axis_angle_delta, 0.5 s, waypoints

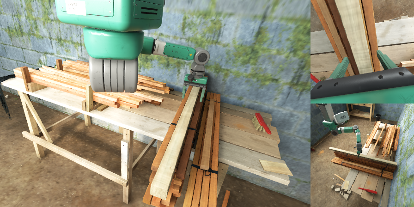R 509 -127 245, 0 0 -100, -10 99 0, 84. Base. Camera -383 -280 636, 83 34 -45, 42 -91 8

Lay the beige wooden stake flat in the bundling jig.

position: 0.1 0.0 -2.2; rotation: -0.64 -0.77 0.06 0.1
